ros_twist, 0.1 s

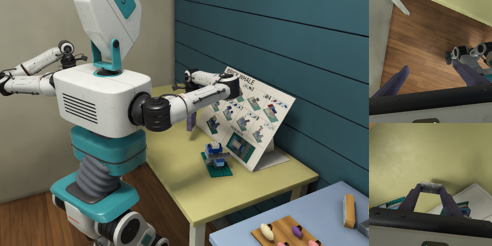R 500 -78 870, 2 1 -100, 96 29 2, 56. L 219 439 973, 0 0 -100, 0 -100 0, 128. Base. Camera -633 -813 1569, 74 50 -45, 57 -82 1

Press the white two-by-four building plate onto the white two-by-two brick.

right_twist: {linear: {x: -0.108, y: -0.223, z: 0.076}, angular: {x: 0.01, y: 0.00, z: 0.63}}
right_gripper: {position: 0.046}
left_twist: {linear: {x: 0.000, y: 0.000, z: 0.000}, angular: {x: 0.00, y: 0.00, z: 0.00}}
left_gripper: {position: 0.128}
cmd_vel: {linear: {x: 0.000, y: 0.000}, angular: {z: 0.00}}
